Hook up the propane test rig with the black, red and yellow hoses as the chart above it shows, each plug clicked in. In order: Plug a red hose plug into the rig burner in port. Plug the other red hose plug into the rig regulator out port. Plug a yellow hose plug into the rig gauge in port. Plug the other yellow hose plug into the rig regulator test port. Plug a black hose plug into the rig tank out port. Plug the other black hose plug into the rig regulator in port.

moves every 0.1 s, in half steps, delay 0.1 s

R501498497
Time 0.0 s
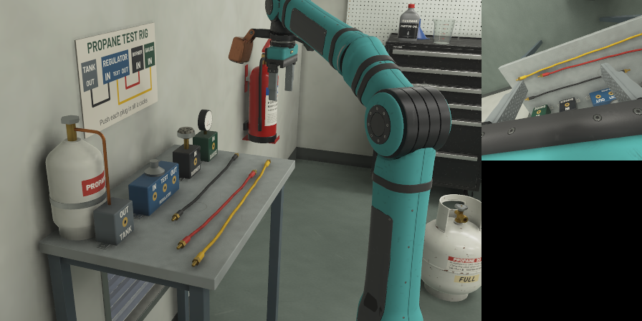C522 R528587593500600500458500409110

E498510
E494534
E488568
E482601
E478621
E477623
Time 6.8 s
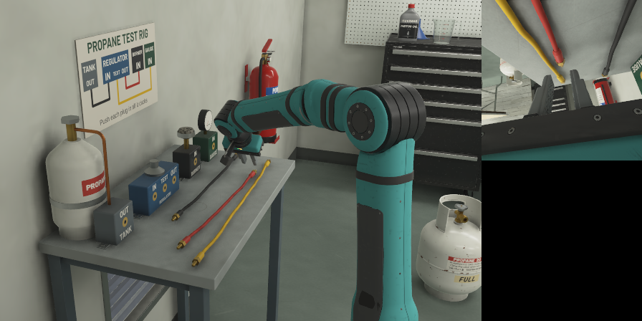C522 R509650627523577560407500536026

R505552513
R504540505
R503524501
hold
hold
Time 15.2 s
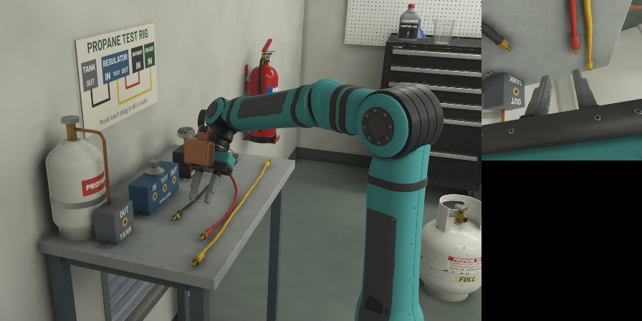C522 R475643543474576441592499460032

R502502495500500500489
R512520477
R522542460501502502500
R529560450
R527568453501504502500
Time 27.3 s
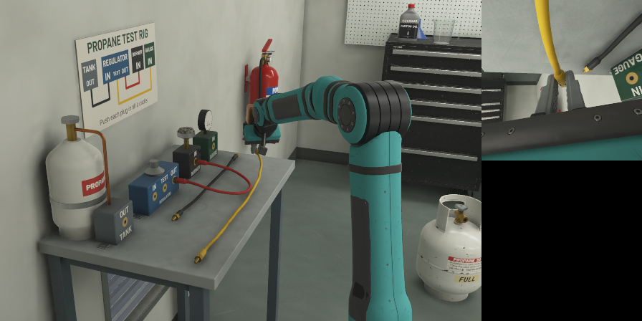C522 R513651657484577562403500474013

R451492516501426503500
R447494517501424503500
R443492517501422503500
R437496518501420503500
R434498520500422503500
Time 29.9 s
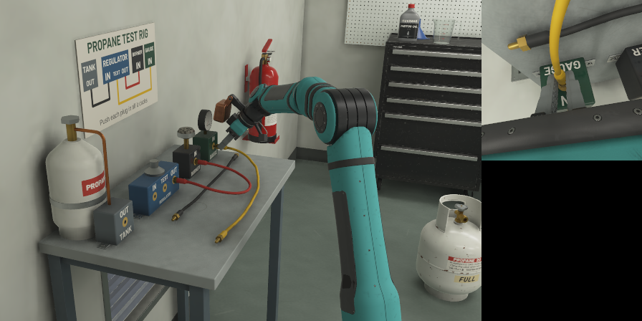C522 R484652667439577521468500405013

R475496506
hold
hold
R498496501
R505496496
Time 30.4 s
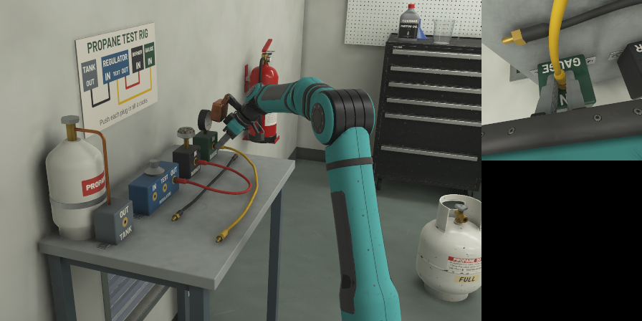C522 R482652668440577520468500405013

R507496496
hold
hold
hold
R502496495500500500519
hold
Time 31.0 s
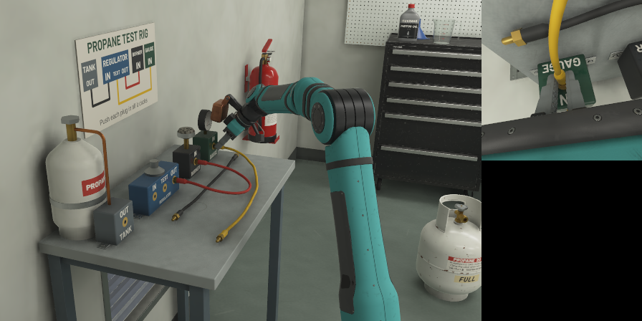C522 R482652668439576521467500405013

hold
hold
hold
hold
hold
R509476476501492502500
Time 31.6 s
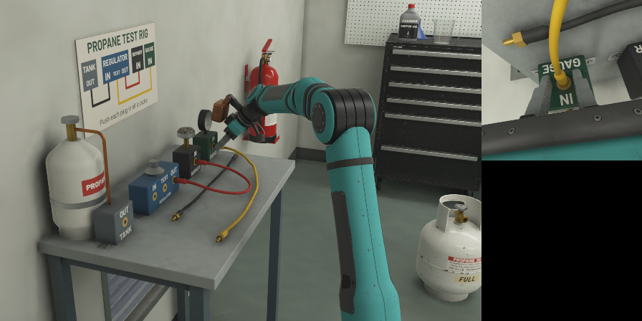C522 R482652668439576521467500406032

R515458451501484502500
R520446409500470500500
R519450374500458500500
R515460351500448500500
R513470338500444500500
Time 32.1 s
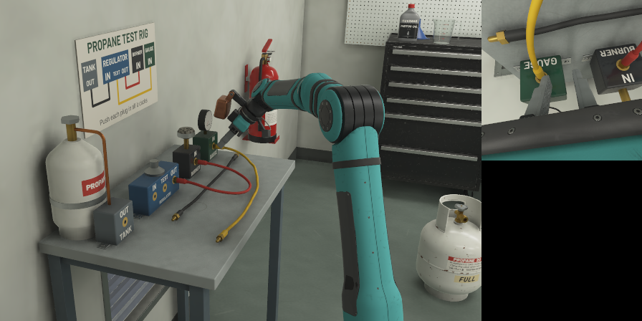C522 R485645654436576512482501402032

R511478331498440500500
R511484327498440500500
R510488326498438500500
R508490326498438500500
R508494327498436500500
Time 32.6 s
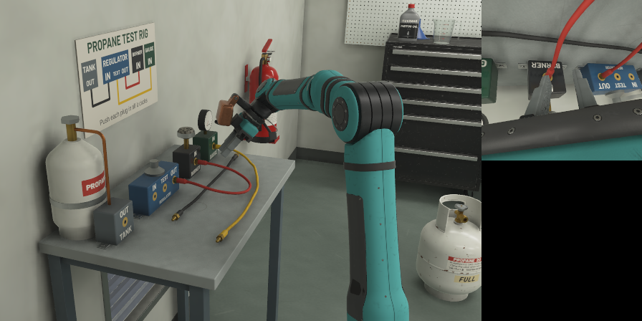C522 R487642622436576487521501402032

R506496326498438499500
R506496326498438499500
R506498325498438499500
R506500326499436497500
R506502327498436499500
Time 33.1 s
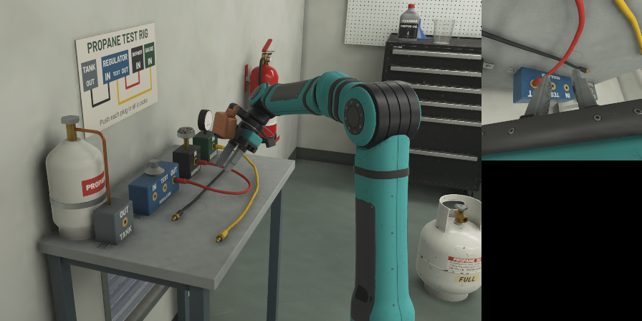C522 R488641589447576463558501419032

R506502327500436500500
R505502327500438500500
R504502332500440500500
R505504342499444498500
R505504364499450498500
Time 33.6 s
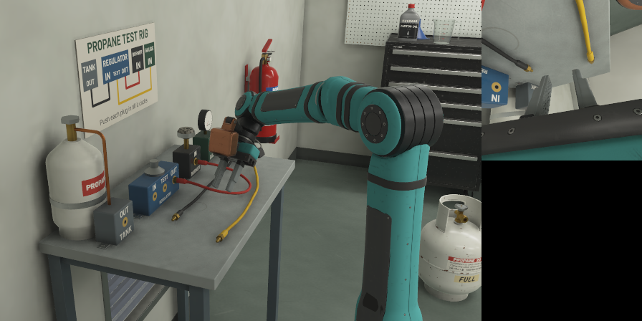C522 R488642557466577445586501449032

R504502391499460498500
R502502428
R502500461498486501500
hold
hold
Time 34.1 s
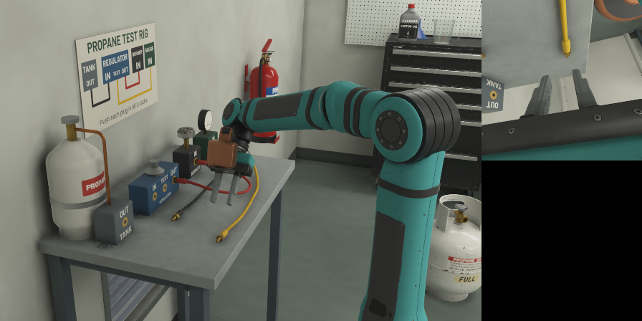C522 R489643540479577439595500468032

hold
hold
R503516484500504500500
R505536469501510497500
R508556460501512497500
R508566457501512497500
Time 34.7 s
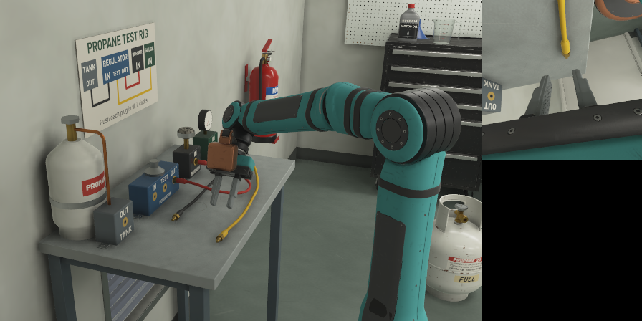C522 R489645538478576439594500467032

R507568468500510500500
R504564477
R503552486
R502540490500502500500
R502524495
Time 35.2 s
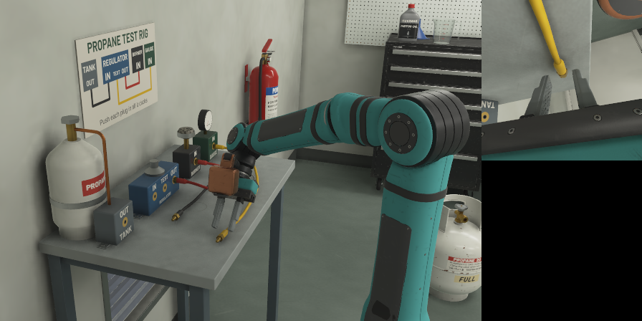C522 R490658532475576440592500461032

hold
hold
hold
hold
R499498498500500500468
hold
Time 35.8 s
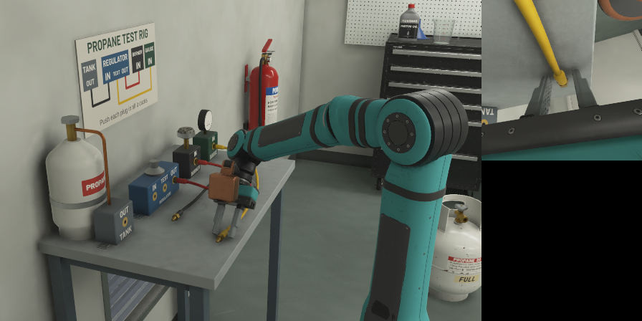C522 R490661532475576440592499461032

hold
R502498499
R501488502500504500500
R498468510500510500500
R489452524501524502500
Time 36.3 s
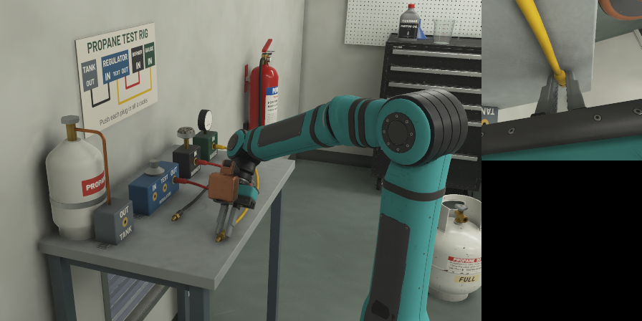C522 R490661532475576440592499460013

R479446542501540502500
R471452560501554502500
R463460575500566500500
R459470581500574500500
R458478586501578502500
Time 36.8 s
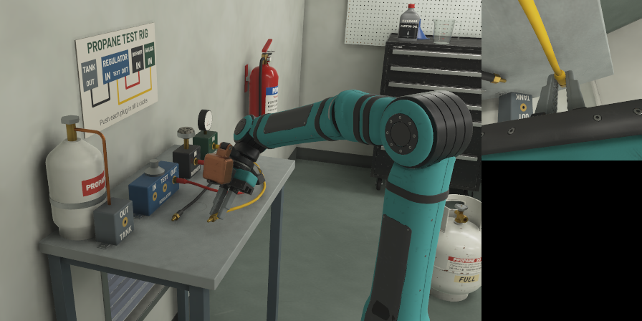C522 R485652542458576451576499435013

R457484588501580501500
R456488589503580503500
R454492588502582501500
R453494586502582501500
R448496585502580501500
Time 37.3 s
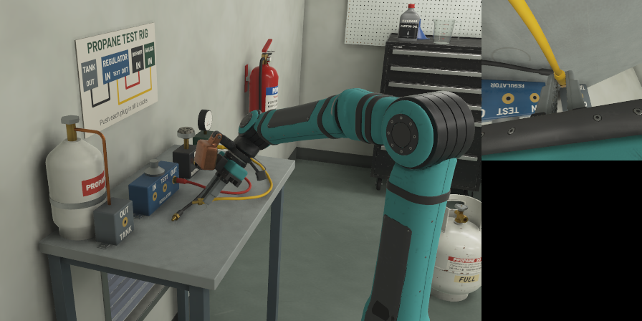C522 R476650559439576478533499406013

R443498581504578501500
R441500573504574501500
R441502564504568502500
R445504550502556502500
R452506536502544502500
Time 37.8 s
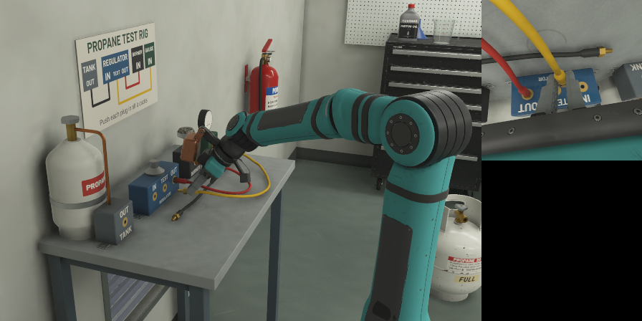C522 R465650574436576510484500401013

R463506522502530502500
R478504510
R490500503
R497498499500504500500
hold
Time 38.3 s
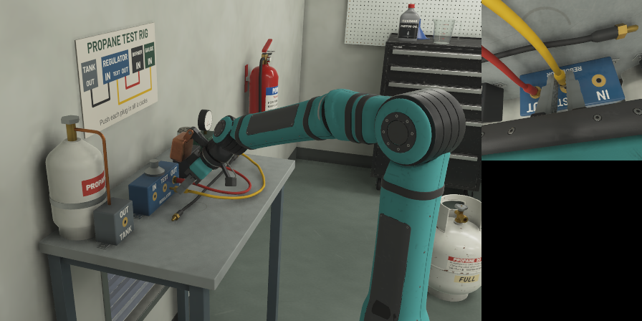C522 R459652578438576521468500405013

hold
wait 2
R492498503
R485498505
R479498507
R479498505
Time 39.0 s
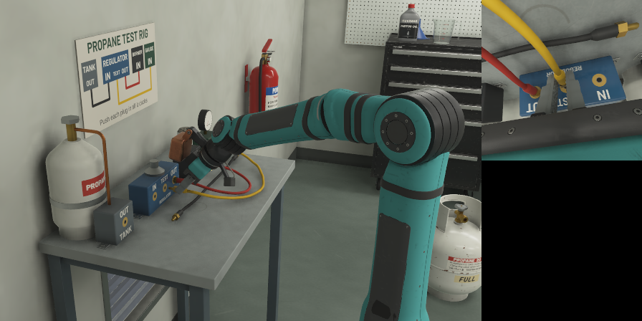C522 R458652578439576521467500406013

R479496505
R479496505
R477498508
R474496509
R474496509
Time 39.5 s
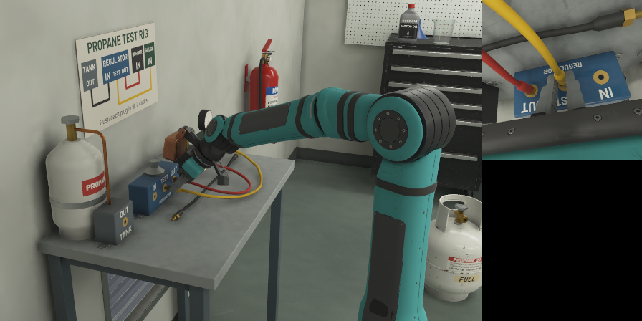C522 R454652580439577521467500405013

R475496508
hold
hold
R496496501
R504496499
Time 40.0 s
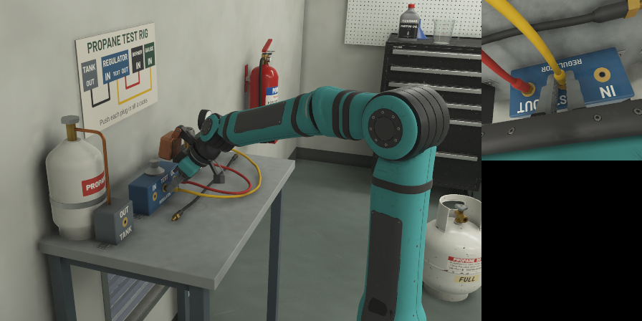C522 R452652581440577520468500405013

R506496498
hold
hold
hold
R504496499501500502519
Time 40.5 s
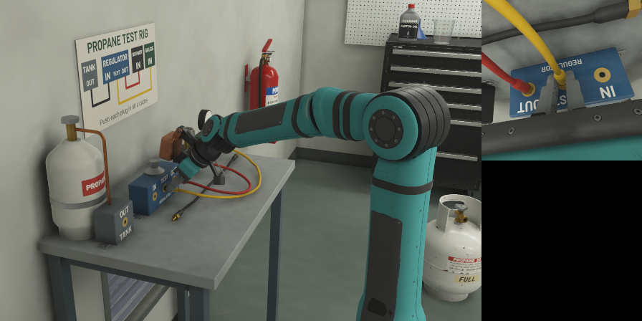C522 R452652581439576521467500405013

hold
hold
hold
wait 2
R510474492500488500500
R519450487500474500500
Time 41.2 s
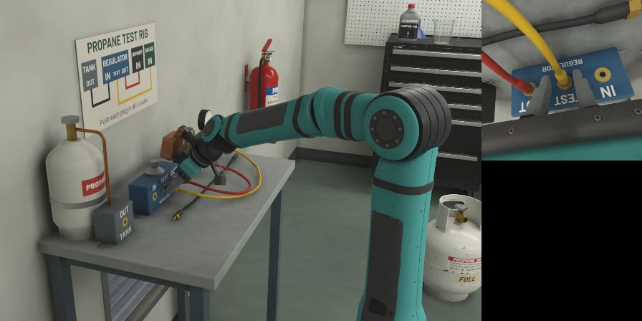C522 R452652581438576521467500405032

R527440480500454500500
R529446477500438500500
R525462476500424500500
R523472477500418500500
R521482477500414500500
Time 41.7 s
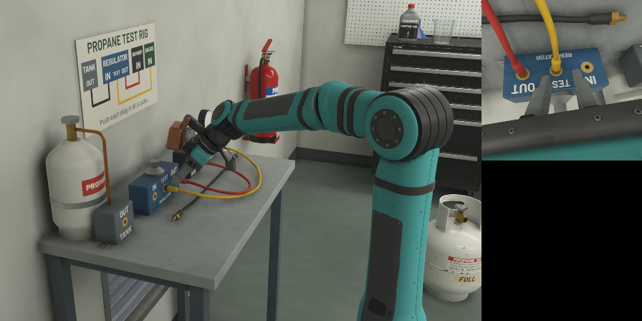C522 R457643578435576503496500400032

R520490477500414500500
R518496477498412500500
R517500478498412499500
R517502477498412499500
R514504476498414499500
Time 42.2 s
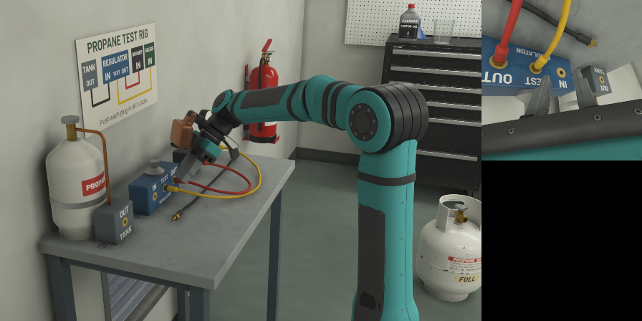C522 R460642574444576468550501414032

R512506477498416499500
R511508480499422499500
R511506483499432498500
R510506486499444498500
R506502490499464498500
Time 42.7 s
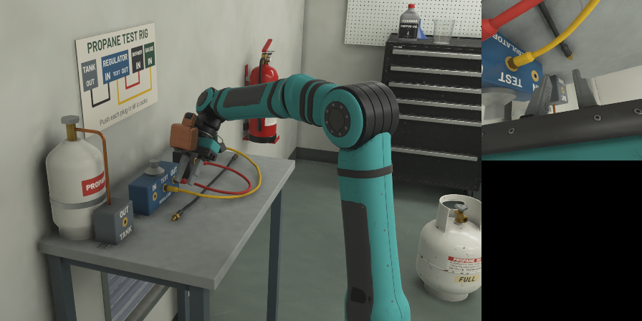C522 R462643570469577444588501452032

hold
hold
hold
R501498497500498500500
hold
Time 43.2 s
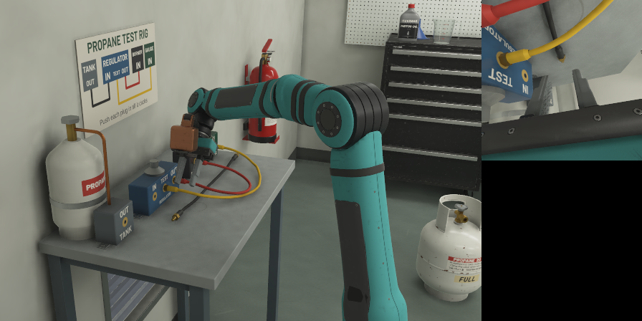C522 R463643569478577439594500466032

hold
R495514480
R489532462
R484552448
R482564447
R485566457
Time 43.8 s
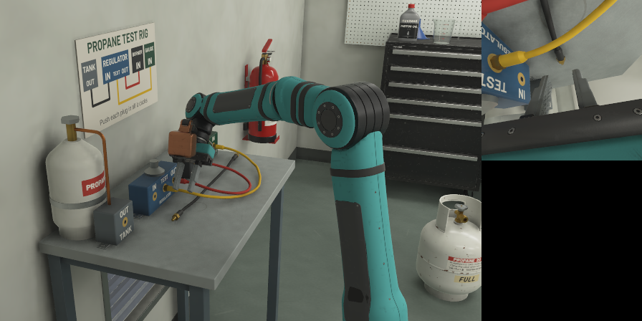C522 R462648565479576439594500467032

R491564467
R495552479
R498540488
R499526492
hold
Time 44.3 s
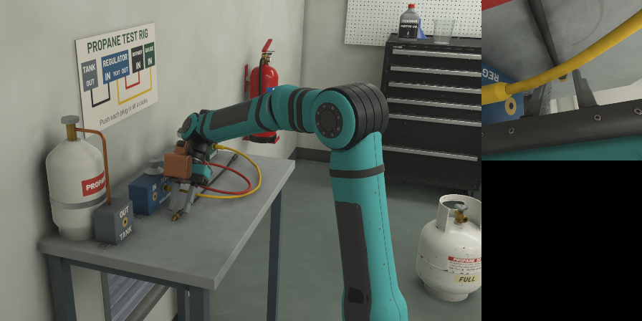C522 R460659559479576439594500467032

hold
hold
hold
R501498497500500500468
hold
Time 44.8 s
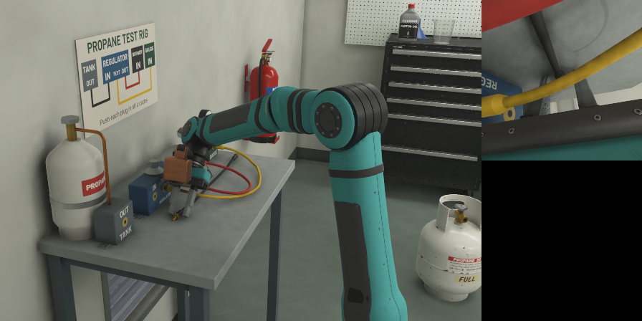C522 R459661559479576439594500467032

hold
hold
R496490482
R487474456
R477452421
R467432389
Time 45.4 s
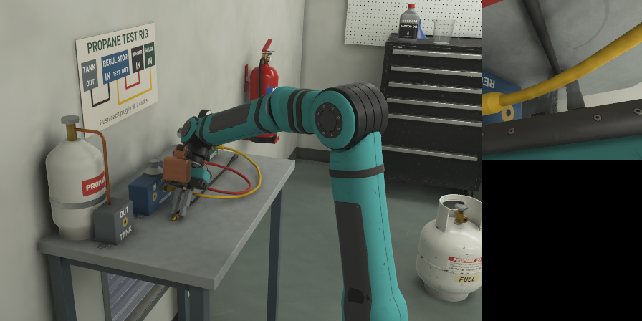C522 R459661557479576439594500467013

R462416367
R460404355
R461394351501500502500
R463386352
R464378356502498506500
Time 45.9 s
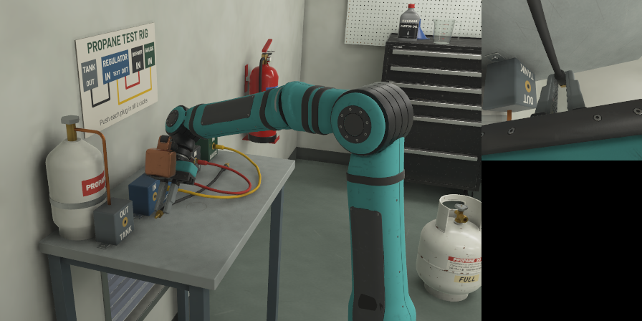C522 R452646533479577440594500467013

R469368363501498508500
R473360372502500512500
R477350383503500516500
R482338398506500523500
R485330414508500531500
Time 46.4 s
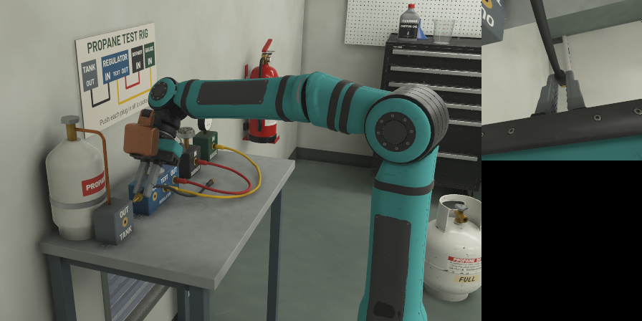C522 R445621507476577441594505467013

R491322437511500539500
R497314461513500544500
R508316493514500548500
R518320528516500547500
R529340568515500544500
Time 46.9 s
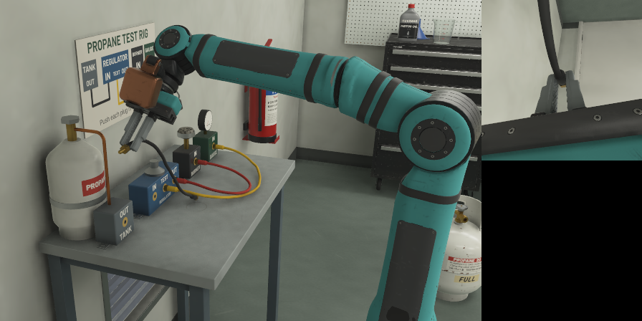C522 R443591496460574446591527469013

R541368609514500540500
R549400638512500534500
R555424655510500528500
R554430653508500523500
R549422638509500520500
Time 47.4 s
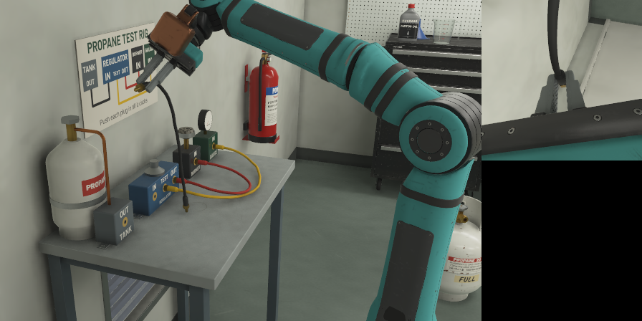C522 R450562515440564452579555473013

R544410622508500518500
R541398613508500516500
R541404609504500513500
R538424608504500511500
R538460607
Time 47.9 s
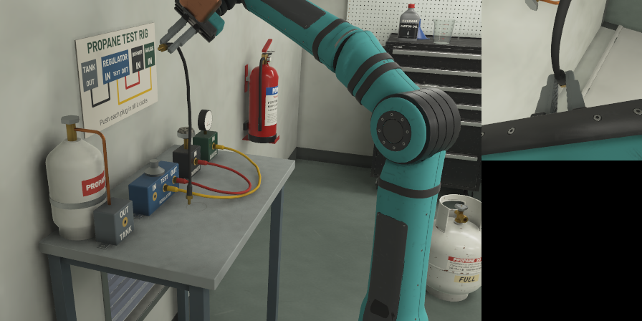C522 R459545539432558455572565476013

R537496606501500502500
R537532606499502496500
R537560604497500491500
R535578596496500487500
R530584583497500484500
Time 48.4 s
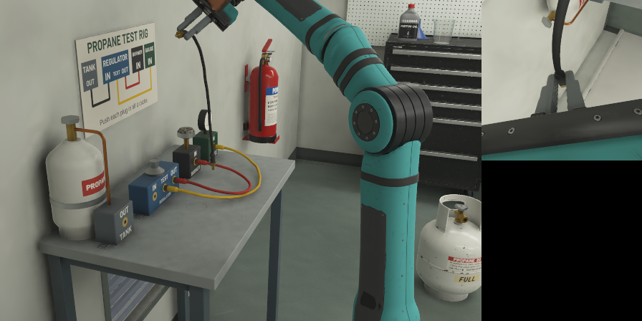C522 R466544560431558455571566475013

R515582533496500482500
R491580461495500480500
R467580393494500477500
R453582351493500475500
R449588338492500471500
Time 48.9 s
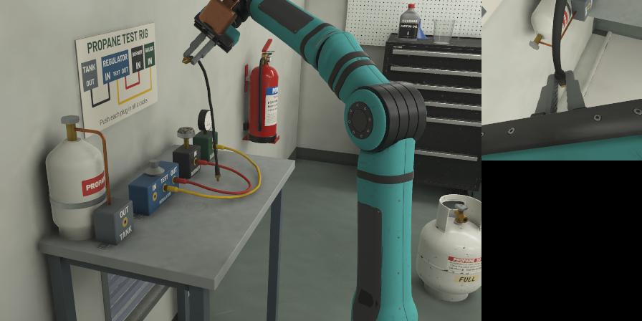C522 R467561564438563453578556473013

R448596336492500469500
R446604337488500466500
R448614340488500464500
R451624350487502462500
R457636362486506460500
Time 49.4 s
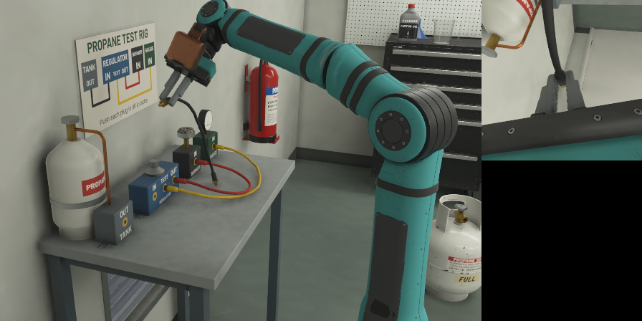C522 R456580533452571449588537470013

R464646383485514463500
R471656406486524467500
R479660433485540471500
R488658460488556477500
R495650485490572483500
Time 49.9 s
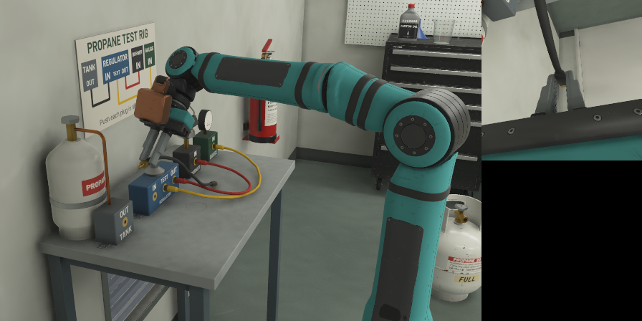C522 R449609511465576445590512458013

R502638508490584487500
R502624528493590493500
R500608543496592495500
R494592551499592499500
R487576557502592501500
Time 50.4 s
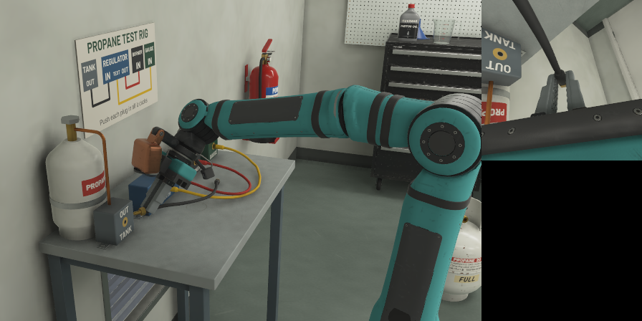C522 R448636512447577463558500418013

R482564559502592501500
R477552558502592501500
R476540554501588502500
R478530545502580502500
R482520534502566502500
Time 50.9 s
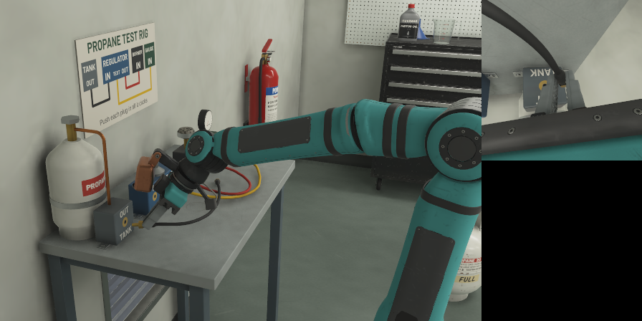C522 R445649522437577499501499400013

R486510523502550502500
R490502514502532502500
R496498507500518502500
hold
hold
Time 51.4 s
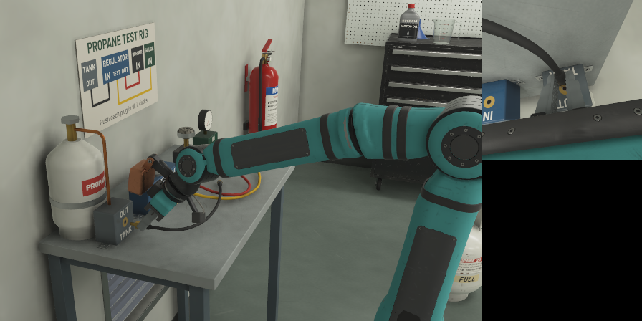C522 R442652527439577520469500405013

hold
hold
R492498503
R485498507
R480498509
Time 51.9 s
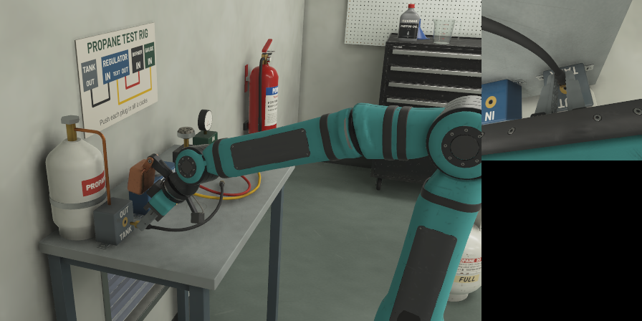C522 R442652527439577521468500405013

R480496509
R479496507
R479496507
R477498508
R473498509
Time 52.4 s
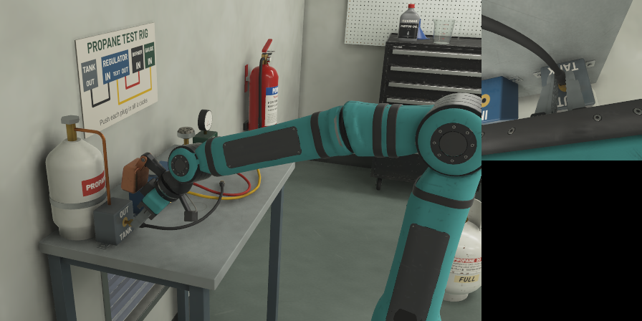C522 R437652529439577520468500405013

R473498509
R475498508
hold
R487498504
R496498501
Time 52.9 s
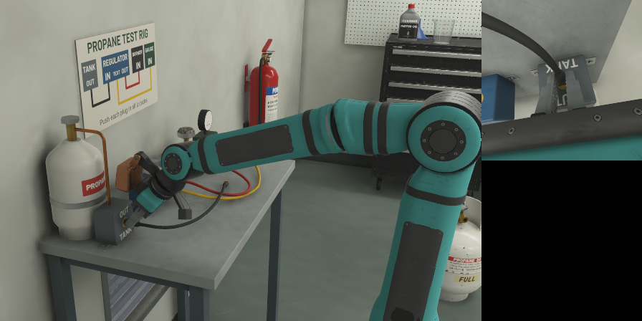C522 R434652530440578520468500405013

R504498499
R506498498
hold
hold
hold
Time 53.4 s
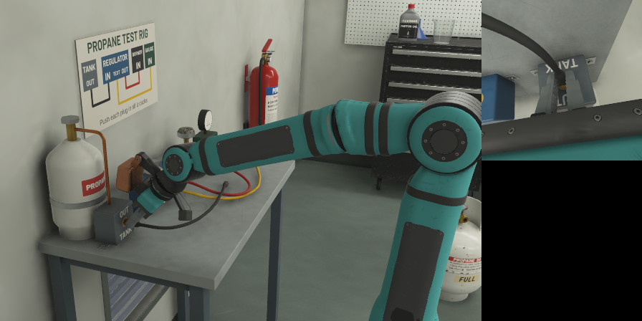C522 R434652530439577521468500405013

R504498499500500500519
hold
hold
hold
hold
hold
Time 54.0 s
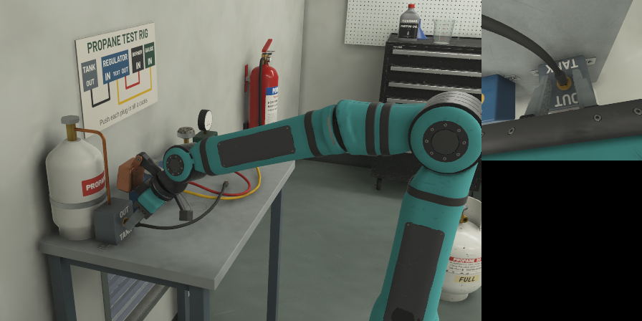C522 R435652530439577521468500405032

R518474511500508500500
R539454527500518500500
R564442558502532499500
R583446586502546499500
R594460610502558499500
R599472625500566500500
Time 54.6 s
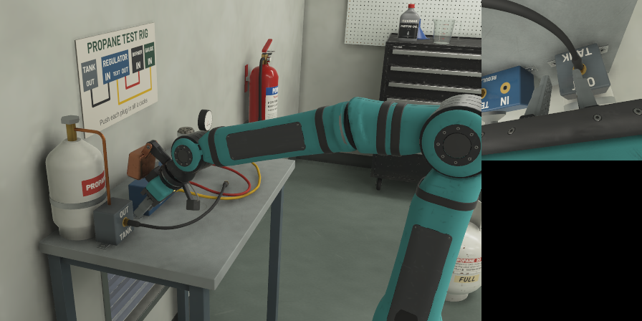C522 R442645536442577528456500410032

R602480633501568502500
R601486637503570500500
R599492639503572500500
R599498640501572499500
R598500640501572498500
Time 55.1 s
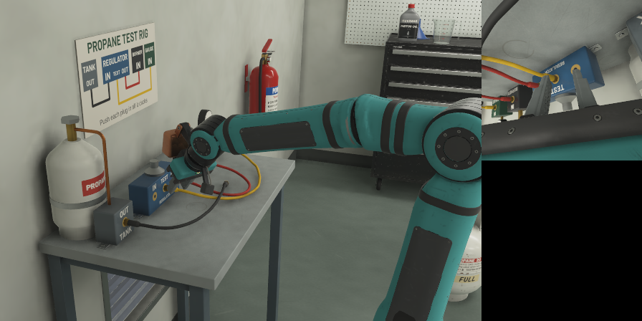C522 R459642559457577548425499434032

R598504638501572498500
R594504635503570499500
R588506627503566499500
R577506611502556499500
R563504589502546498500
